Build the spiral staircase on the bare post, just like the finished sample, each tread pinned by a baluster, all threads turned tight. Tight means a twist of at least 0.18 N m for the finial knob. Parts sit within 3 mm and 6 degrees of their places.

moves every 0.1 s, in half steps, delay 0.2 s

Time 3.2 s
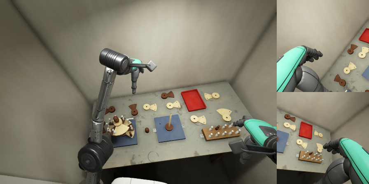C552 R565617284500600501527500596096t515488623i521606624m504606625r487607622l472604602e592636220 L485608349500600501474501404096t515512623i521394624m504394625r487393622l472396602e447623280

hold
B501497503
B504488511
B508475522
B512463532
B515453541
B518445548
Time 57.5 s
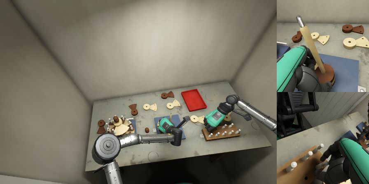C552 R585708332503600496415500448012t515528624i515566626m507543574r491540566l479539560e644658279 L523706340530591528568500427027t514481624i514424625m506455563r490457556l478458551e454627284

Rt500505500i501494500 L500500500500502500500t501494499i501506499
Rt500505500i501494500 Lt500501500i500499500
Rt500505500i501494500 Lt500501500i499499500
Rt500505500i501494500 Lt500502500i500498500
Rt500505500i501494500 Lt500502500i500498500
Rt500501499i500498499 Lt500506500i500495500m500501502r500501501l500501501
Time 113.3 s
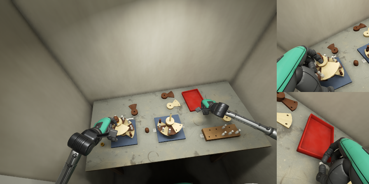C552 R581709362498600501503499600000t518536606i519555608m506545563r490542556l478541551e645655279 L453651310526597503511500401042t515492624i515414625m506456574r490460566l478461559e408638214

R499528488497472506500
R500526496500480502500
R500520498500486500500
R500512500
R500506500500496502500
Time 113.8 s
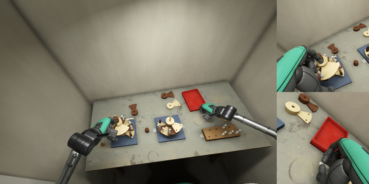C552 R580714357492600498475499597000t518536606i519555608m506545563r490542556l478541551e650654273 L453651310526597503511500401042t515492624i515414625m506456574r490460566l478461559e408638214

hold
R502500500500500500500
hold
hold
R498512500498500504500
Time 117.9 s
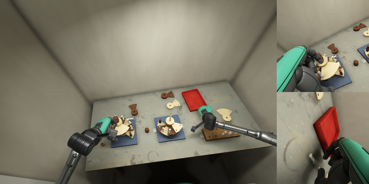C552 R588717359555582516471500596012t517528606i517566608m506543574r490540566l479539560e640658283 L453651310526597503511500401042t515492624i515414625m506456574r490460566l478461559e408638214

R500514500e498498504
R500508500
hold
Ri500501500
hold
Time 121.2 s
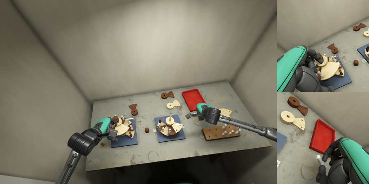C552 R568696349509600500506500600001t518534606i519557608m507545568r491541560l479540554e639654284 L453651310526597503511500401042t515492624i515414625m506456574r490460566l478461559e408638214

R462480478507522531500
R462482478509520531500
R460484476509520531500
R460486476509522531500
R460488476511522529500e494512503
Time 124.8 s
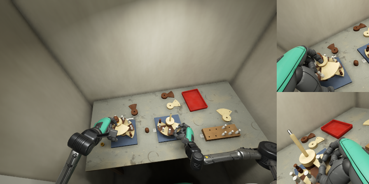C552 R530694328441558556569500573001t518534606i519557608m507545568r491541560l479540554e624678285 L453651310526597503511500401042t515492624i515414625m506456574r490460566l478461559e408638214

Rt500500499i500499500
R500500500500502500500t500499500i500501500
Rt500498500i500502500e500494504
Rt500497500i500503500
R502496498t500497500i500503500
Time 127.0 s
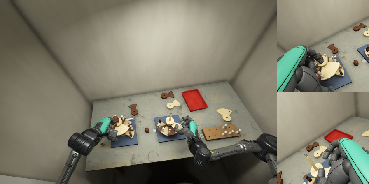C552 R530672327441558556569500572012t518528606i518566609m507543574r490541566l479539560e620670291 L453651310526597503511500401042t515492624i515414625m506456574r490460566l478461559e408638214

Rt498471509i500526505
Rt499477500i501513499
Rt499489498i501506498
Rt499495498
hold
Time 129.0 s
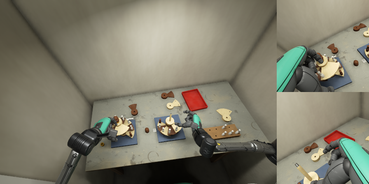C552 R538676337439561551564500577048t515504624i515591625m507543574r490541566l479539560e633667285 L453651310526597503511500401042t515492624i515414625m506456574r490460566l478461559e408638214

R522540597495482493500t500511500i500495500m500500497r500500498l500500498
R504544597495482493500t500501500i500499500m499500500r500499500l500499500
R490544597497482492500e467502529
R474542596497482492500m500500502r500500501l500500501e451502541
R464540593497482492500e439502546
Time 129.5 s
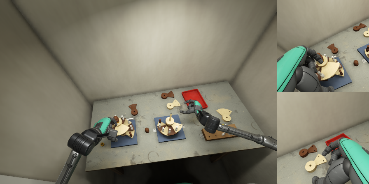C552 R546687361436566538551500586036t515513624i516583626m506543573r490541565l479539559e639664281 L453651310526597503511500401042t515492624i515414625m506456574r490460566l478461559e408638214

R454542590497482494500e429504547
R450540589497484494500
R448542587497484492500
R449542585497484492500
R453538577499486492500
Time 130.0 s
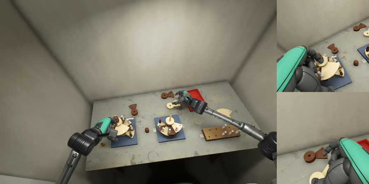C552 R537698385435572525537501593040t515509624i516585626m506543575r490540566l479539559e623665292 L453651310525597503511500401042t515492624i515414625m506456574r490460566l478461559e408638214

R459530566499488494500
R469522547499490494500
R479514530500494496500
R488506517
R493504507
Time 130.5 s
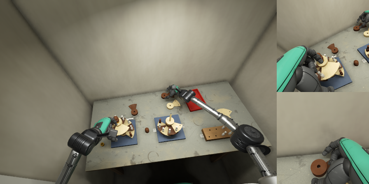C552 R526707404437576515525501597040t515509624i516585626m506543575r490540566l479539559e597663300 L453651310526597503511500401042t515492624i515414625m506456574r490460566l478461559e408638214

R496502504
hold
hold
hold
R500518498
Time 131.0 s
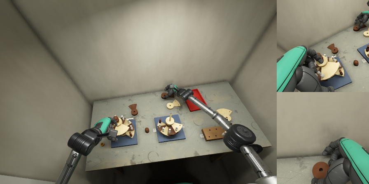C552 R524708406437576515524500597040t515509624i516585626m506543575r490540566l479539559e591662301 L453651310526597503511500401042t515492624i515414625m506456574r490460566l478461559e408638214

R500534498500498500500
R500538498
R498528500
R500518500
R500508500
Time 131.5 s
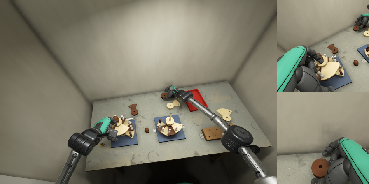C552 R524713406437576515523500597040t515509624i516585626m506543575r490540566l479539559e588664300 L453651310526597503511500401042t515492624i515414625m506456574r490460566l478461559e408638214

R502504500
hold
hold
hold
Rt500506500i500495500
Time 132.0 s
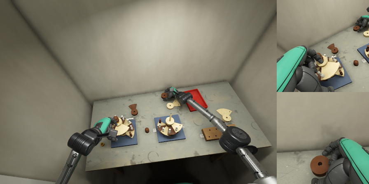C552 R524716406437576515523500597040t515509624i516585626m506543575r490540566l479539559e587665299 L453651310526597503511500401042t515492624i515414625m506456574r490460566l478461559e408638214

Rt500512500i500489500
Rt500512500i500489500
Rt500508499i500493499m500500499
Rt501518496i502482496m500500497r500500497l500500498
Rt502531491i503470491l501500497
R500488500t503533490i504467490m500500497r500500497
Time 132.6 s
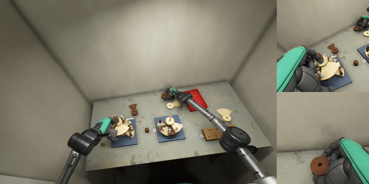C552 R524716406437576515523500597029t515517624i515577625m506543574r490540566l479539559e587665299 L453651310526597503511500401042t515492624i515414625m506456574r490460566l478461559e408638214

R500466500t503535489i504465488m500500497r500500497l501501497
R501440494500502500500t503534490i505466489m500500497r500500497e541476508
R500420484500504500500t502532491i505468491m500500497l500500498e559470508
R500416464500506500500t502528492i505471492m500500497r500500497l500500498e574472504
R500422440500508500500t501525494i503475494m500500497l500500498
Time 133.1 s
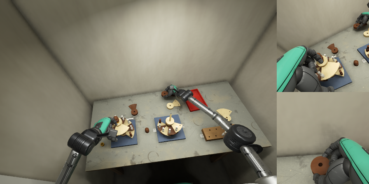C552 R524707405437576516524500597026t516519624i514576625m506544569r490540561l479540555e591663300 L453651310526597503511500401042t515492624i515414625m506456574r490460566l478461559e408638214

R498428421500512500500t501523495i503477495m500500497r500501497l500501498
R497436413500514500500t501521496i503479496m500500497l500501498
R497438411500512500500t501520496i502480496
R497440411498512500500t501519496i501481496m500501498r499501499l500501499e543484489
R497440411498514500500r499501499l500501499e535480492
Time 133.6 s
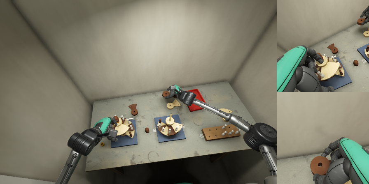C552 R524690389439576522533499594027t515518624i516576625m506544565r490541558l479541552e610658299 L453651310526597503511500401042t515492624i515414625m506456574r490460566l478461559e408638214

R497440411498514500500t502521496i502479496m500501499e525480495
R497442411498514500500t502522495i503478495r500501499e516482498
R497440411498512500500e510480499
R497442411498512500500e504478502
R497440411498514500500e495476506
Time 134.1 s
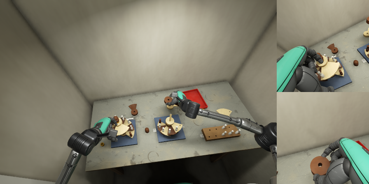C552 R524673364443576530546500589027t515518624i516576625m506545563r490542556l478542551e619654297 L453651310526597503511500401042t515492624i515414625m506456574r490460566l478461559e408638214

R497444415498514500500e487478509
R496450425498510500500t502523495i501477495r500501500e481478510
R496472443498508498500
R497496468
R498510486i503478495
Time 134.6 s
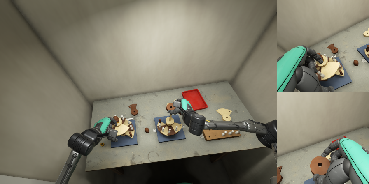C552 R524659342446576536556500583027t515518624i515576625m506545563r490543556l478542551e618648298 L453651310526597503511500401042t515492624i515414625m506456574r490460566l478461559e408638214

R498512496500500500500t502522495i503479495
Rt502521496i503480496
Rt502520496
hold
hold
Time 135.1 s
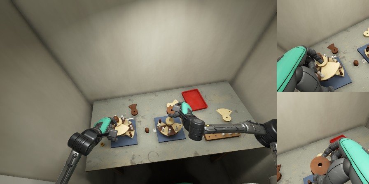C552 R524661340447576537557500582027t515518624i515576625m506545563r490543556l478542551e617648299 L453651310526597503511500401042t515492624i515414625m506456574r490460566l478461559e408638214

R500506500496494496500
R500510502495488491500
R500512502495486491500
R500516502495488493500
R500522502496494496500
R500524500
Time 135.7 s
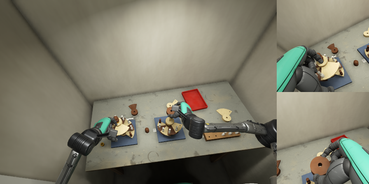C552 R524663340449580531551500586027t515518624i515576626m506545563r490543556l478542551e618648299 L453651310526597503511500401042t515492624i515414625m506456574r490460566l478461559e408638214

R498526498
R500530498
R500538500e507512495
R498550500e507516495
R498564500e507524493
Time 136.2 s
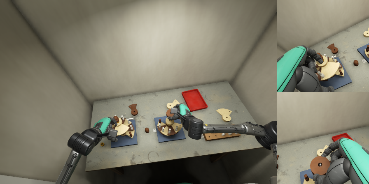C552 R524670340449581529549500587027t515518624i515576626m506545563r490543556l478542551e619651298 L453651310526597503511500401042t515492624i515414625m506456574r490460566l478461559e408638214

R498572500e505530492
R498558500
R498540500
R498522500
R498512500
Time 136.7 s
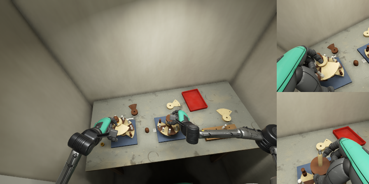C552 R524685340449581529549500587027t515518624i515576626m506545563r490543556l478542551e620657296 L454651310526597503511500401042t515492624i515414625m506456574r490460566l478461559e408638214

hold
hold
R498502500500498500500t502515497i501485497 L513512513500502498500
Rt500505499i500495499 L529524529
R498502500500498500500t500499500i500501500 L547536545500504498500
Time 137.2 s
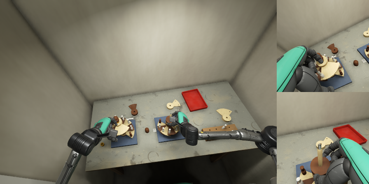C552 R524688340449581529549500587027t515518624i515576626m506545563r490543556l478542551e620659296 L453651310526597503511500401042t515492624i515414625m506456574r490460566l478461559e408638214

Rt500498500 L560544557500506496500
Rt500498500i500501500 L566550561501506494500
Rt500497500i500501500 L568552564501506494500
Rt500494500i500505500m500500502r500499501l500499501 L570552564502506496500
R502496500t500492500i500508500m500499506r500500503 L570550564502506496500e520490577
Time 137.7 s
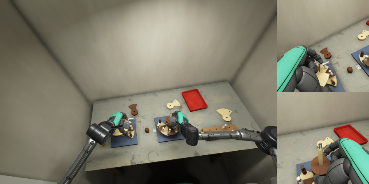C552 R524688340449581528548500588030t515516624i515578626m506545563r490543556l478542551e621659295 L466661322529596502507500400042t515492624i515414625m506456574r490460566l478461559e409635227

R508476497i500506500r500499505l501498505 L570550564503506494500e526490577
R517458496m500500506r500499503l500499503 L570552564501506494500
R536458502496488496500m500500506r500498506l501499506 L570552564500506496500
R555470514495476491500e566468469 L568550564502506496500
R566488521495468489500r500499504l501499504e577470458 L570550564503506494500
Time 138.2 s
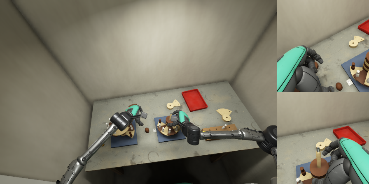C552 R525684339449581529548500588041t515508624i515586626m506544569r490542560l478540555e622657295 L484675339533595500501499400042t515492624i515414625m506456574r490460566l478461559e415633248

R566504523497464488500m500500501r500500502l500500502 L570552564503506494500
R564512525497464488500t500501500m500500501l500500501 L570554564500506496500
R562512523497464488500r500500501 L567550566500506496500
R563514517497464488500 L567552566501506494500e570524564
R561514511499464488500 L570552564501506494500
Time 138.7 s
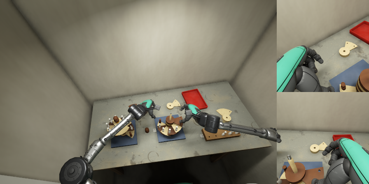C552 R541682344452587512522499597042t515508624i515586626m506544574r490541565l479539559e639651285 L503688356536593497494499400042t515492624i515414625m506456574r490460566l478461559e428637268

R560514504499464488500 L570552564502506496500
R561516498500464486500 L568550564502506496500
R561516496501464486500 L560546559500504496500
R559514494503464486500 L551540552500504496500
R557514490503464488500 L536528536
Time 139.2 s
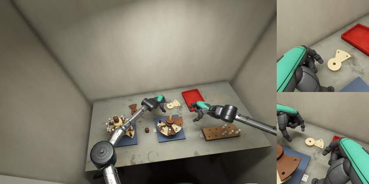C552 R558686346461592496490500599041t515508624i515586626m506544574r490541566l479539559e650648274 L521702373540592494488499401042t515492624i515414625m506456574r490460566l478461559e449645283

R558514486503464488500 L524518523502500498500
R558514484503464488500 L513508513502500498500
R556514484505464487500 L505506509
R556514482507464487500
R558514480507464489500
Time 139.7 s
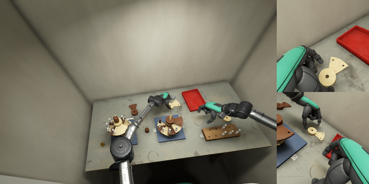C552 R574690343474596488458500591041t515508624i515586626m506544574r490541566l479539559e656647265 L530709381542591493485500401042t515492624i515414625m506456574r490460566l478461559e464652288

R558514480507464491500
R556514480507462491500
R556516480507462489500
R556514480509464491500
R552514481509468493500
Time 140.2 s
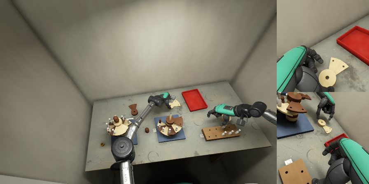C552 R589694338487599489431499572041t515508624i515586626m506544574r490541566l479539559e660645257 L530709382542591494485500401042t515492624i515414625m506456574r490460566l478461559e464653288

R546512483509472493500
R534508487507478495500
R523506492502486496500
R513504495500492498500
hold
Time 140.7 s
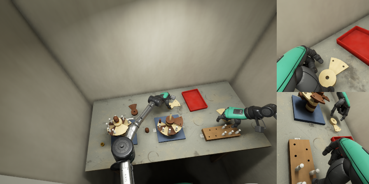C552 R602697334496600495414499551041t515508624i515586626m506544574r490541566l479539559e662643251 L530709382542591494485500401042t515492624i515414625m506456574r490460566l478461559e464653288

R502500500
hold
hold
hold
Rt500506500i500495500
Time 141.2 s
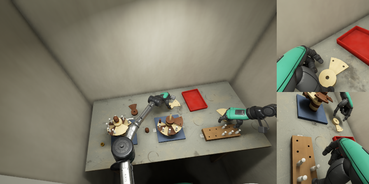C552 R604698333497600495412500548041t515508624i515586626m506544574r490541566l479539559e662643250 L530709382542591494485500401042t515492624i515414625m506456574r490460566l478461559e464653288

R500502500t500511500i500489500
Rt500512500i500488500
R500504500t500510500i500488500
Rt500509500i500489500
R500504500t500508500i500494500
Rt500502500i500496500
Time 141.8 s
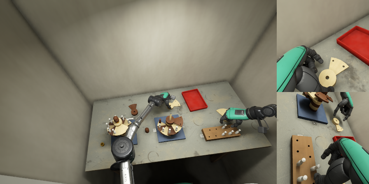C552 R604698333497600495412500548022t515521624i515572626m506544574r490541566l479539559e662643251 L530709382542591494485500401042t515492624i515414625m506456574r490460566l478461559e464653288

R500502498t500503500
R500502498i500494499m500500499
R500504500t500501500i500499500m499500500
R498512502t500501500m499500500
R498520502m500500501
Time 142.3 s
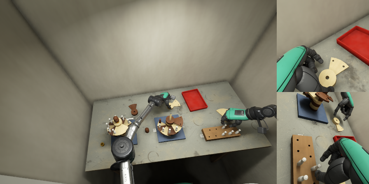C552 R604699333497600495412500548012t515527624i515564625m506544574r490541566l479539559e662643250 L530709382542591494485500401042t515492624i515414625m506456574r490460566l478461559e464653288

R498528502
R500532500
R500528500
R500520500
R500512500
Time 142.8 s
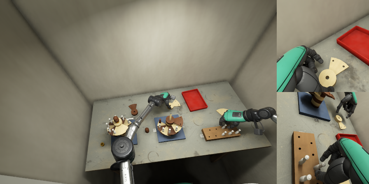C552 R604706334497600495412500548012t515528624i515566626m506544575r490541566l479539559e662645252 L530709382542591494485500401042t515492624i515414625m506456574r490460566l478461559e464653288

R500508498
hold
R498500500
hold
hold
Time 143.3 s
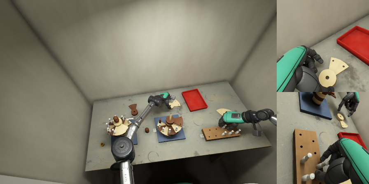C552 R604708334497600495412500548012t515528624i515566626m506544575r490541566l479539559e662645252 L530709382542591494485500401042t515492624i515414625m506456574r490460566l478461559e464653288

Rt500503500i500496500
Rt500505500i500494500
Rt500505500i500494500
Rt500505500i501494500
Rt500504500i501494500
Rt500504500i501494500
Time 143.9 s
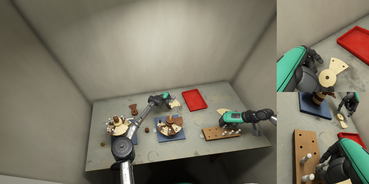C552 R604708334497600495412500548005t515532624i515560626m506544575r490541566l479539559e662645252 L530709382542591494485500401042t515492624i515414625m506456574r490460566l478461559e464653288

Rt500501500i500497499
Rt501506498i501493497m500500498r500500499l500500499
Rt501511496i501490495m500500497r500500497l501500497
hold
R500496500t501512496i502489496m500500497r500500497
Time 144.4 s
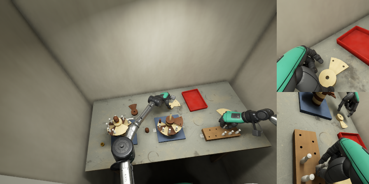C552 R604708334497600495412500548001t515534625i516556626m506544574r490541565l479539559e662645252 L530709382542591494485500401042t515492624i515414625m506456574r490460566l478461559e464653288

R500476500m500500497r500500497l501500498
R500452500m500500497l500500498
R496428500i502488496m500500497r500500497l500500498
R488414501500502500500m500500497r500500497l500500498
R460416500500508500500t501512497i502487496m500500497l500501498
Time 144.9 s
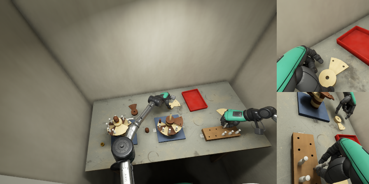C552 R604701334497600495412500548000t515535624i516556625m506544569r490540561l479539555e662644251 L530709382542591494485500401042t515492624i515414625m506456574r490460566l478461559e464653288

R430430499500516500500t502512496m500500497r500501497l500501498
R407452500500520498500i502487495m500500497l500501498e490494535 L500500500
R395468501500524498500t502513496m500500497e483496548
R391474500500524500500m500501498r499501499l500501499e476504558
R392480498500524502500
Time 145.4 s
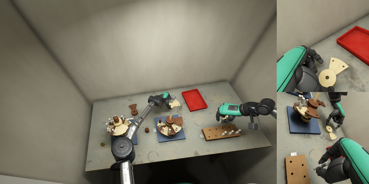C552 R588684334498600496419501558000t515535624i516556626m506544565r491541557l479540552e661643255 L530709382542591494485500401042t515492624i515414625m506456574r490460566l478461559e464653288

R391478500500526500500t502514495i503487495m500501499r499501499l500501499
R392478498500526500500r500502499
R392476498500524500500i502486495
R394478499500524500500e433492579
R400480499500524500500e430486573
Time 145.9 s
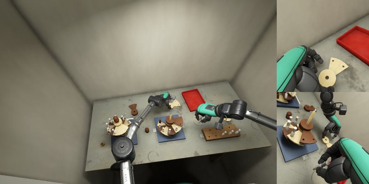C552 R559678333497600496434501575000t515536624i518556626m506545563r490543556l478542551e651644273 L530709382542591494485500401042t515492624i515414625m506456574r490460566l478461559e465653288

R414484499502520500500
R442498500502514502500
R472514499
R492516499500502500500
R498510500
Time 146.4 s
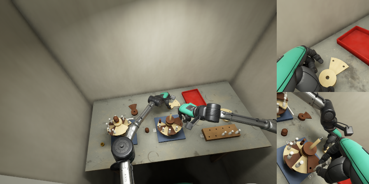C552 R538675333497600497447501585000t515536624i516556626m507545563r490543556l478542551e634642290 L530709382542591494485500401042t515492624i515414625m506456574r490460566l478461559e465652288

R500504500
hold
hold
hold
R500506500506500505500 L502518498
R500512500509500509500 L502536496
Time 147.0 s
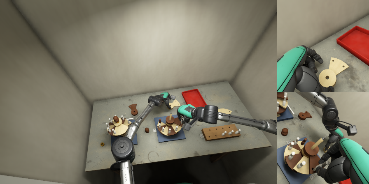C552 R537677333497600497448501585000t515536624i516556626m507545563r490543556l478542551e633643291 L530709382542591494485500401042t515492624i515414625m506456574r490460566l478461559e465653288

R500516500507500509500 L502538496
R500518500 L500528500
R498518500 L500520500
R498518500 L500510500
R498518500 L500502500
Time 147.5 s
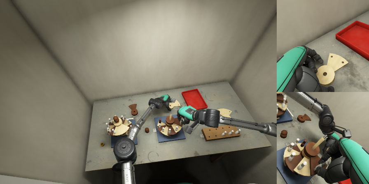C552 R537680333492600501448495585000t515536624i516556626m507545563r490543556l478542551e636646289 L530716382542591494485500401042t515492624i515414625m506456574r490460566l478461559e466656288

R500518498
R502514500
R502510500
hold
hold
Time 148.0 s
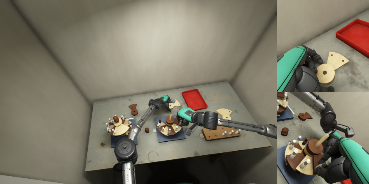C552 R537684333492600501447495585000t515536624i516556626m507545563r490543556l478542551e636648288 L530717382542591494485500401042t515492624i515414625m506456574r490460566l478461559e467657288

hold
Rt501507498i501492497 Lt500495500i500506500
R500500500500498500500t500499500i500499500 Lt500489500i500511500
Ri500501500 Lt500489500i500512500
Rt500499500i500502500 Lt500498500i500503500
Rt500499500i500502500 Lt501488498i502513498m500500498r500500498l500500499
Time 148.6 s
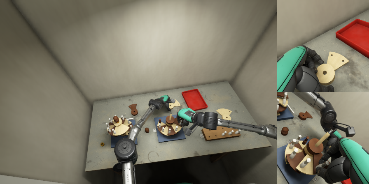C552 R537685333492600501447495585001t515535624i516556626m507545563r490543556l478542551e636648288 L530717382542591494485500401035t515488624i515420625m506456574r490460566l478461559e467657288

R500496500t500498500i499503500 Lt502474494i503526493m500500497r500500497l501500497
R500478500t500492500i499508499m500498503r500498504l500499503 Lt503465490i504533489m500500497
R500456500500502500500t500494500m500499504r500499503 L500496500m500500497r500500497
R500438500t500497500m500499507r500498507l501498506e495470508 L500476500t503465490i505534489m500500497r500500497l501499498e492482503
R504426498i500502500m500500504r500499504l500499503e498464504 L500450498t502468491i505532490m500500497l501500498e483468504
